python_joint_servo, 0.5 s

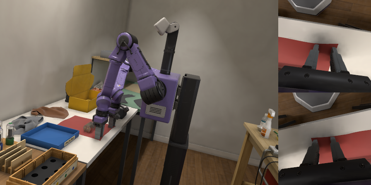R joints 105 9 61 116 73 71 -96, 321 23 13, 0 0 -100, 2 100 0, 32. L joints 147 -9 5 139 36 -10 -23, 326 214 13, 0 0 -100, 3 100 0, 32. Torso joints 710. Base. Camera -79 1309 554, 19 -96 -22, -96 -23 17
right.servo_j([1.837, 0.159, 1.066, 2.025, 1.279, 1.234, -1.673])
right.gripper.move(0.032)
left.servo_j([2.564, -0.158, 0.084, 2.421, 0.634, -0.180, -0.406])
left.gripper.move(0.032)
torso.move(0.710)
base.move(0.000, 0.000, 0.000)

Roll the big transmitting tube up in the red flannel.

right.servo_j([1.833, 0.152, 1.067, 2.017, 1.279, 1.233, -1.672])
right.gripper.move(0.021)
left.servo_j([2.560, -0.161, 0.090, 2.418, 0.636, -0.177, -0.403])
left.gripper.move(0.015)
